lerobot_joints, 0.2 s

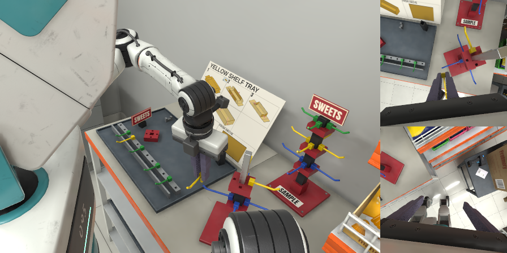R joints 102 40 -78 123 -71 101 -84, 334 -133 276, 0 0 -100, -17 -98 0, 128. L joints 117 61 -108 127 94 -91 110, 383 275 216, 13 14 -98, 71 -71 -1, 13. Torso joints 387. Base. Camera 239 -263 763, 16 80 -58, 99 -17 4
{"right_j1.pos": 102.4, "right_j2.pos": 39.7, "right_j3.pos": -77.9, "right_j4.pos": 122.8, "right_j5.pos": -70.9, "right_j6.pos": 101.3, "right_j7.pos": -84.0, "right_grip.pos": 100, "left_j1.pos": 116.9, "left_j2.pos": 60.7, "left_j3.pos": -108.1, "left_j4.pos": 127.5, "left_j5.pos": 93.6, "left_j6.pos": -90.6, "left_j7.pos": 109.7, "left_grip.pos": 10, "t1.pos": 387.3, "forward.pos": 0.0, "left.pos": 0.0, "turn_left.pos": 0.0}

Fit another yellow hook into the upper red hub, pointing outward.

{"right_j1.pos": 102.4, "right_j2.pos": 39.8, "right_j3.pos": -77.9, "right_j4.pos": 122.8, "right_j5.pos": -70.9, "right_j6.pos": 101.2, "right_j7.pos": -84.0, "right_grip.pos": 100, "left_j1.pos": 117.4, "left_j2.pos": 50.3, "left_j3.pos": -105.0, "left_j4.pos": 116.3, "left_j5.pos": 98.7, "left_j6.pos": -92.5, "left_j7.pos": 114.5, "left_grip.pos": 0, "t1.pos": 387.3, "forward.pos": -0.1, "left.pos": -0.1, "turn_left.pos": 0.0}
